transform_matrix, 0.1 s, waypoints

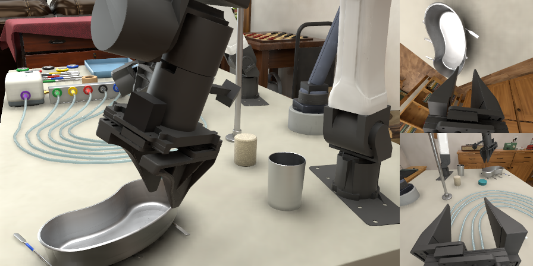R 297 -100 101, -17 97 -16, 96 20 18, 75. L 361 411 83, 34 -3 -94, -64 72 -26, 32. Camera 401 846 303, -17 -93 -33, -98 18 0
right matrix: -0.211 0.963 -0.170 0.297 0.127 0.200 0.972 -0.100 0.969 0.183 -0.164 0.101; gripper: 0.075
left matrix: -0.683 -0.644 0.345 0.361 -0.694 0.719 -0.032 0.411 -0.227 -0.261 -0.938 0.083; gripper: 0.032

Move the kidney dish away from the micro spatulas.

left matrix: -0.685 -0.643 0.342 0.362 -0.693 0.720 -0.033 0.411 -0.225 -0.260 -0.939 0.082
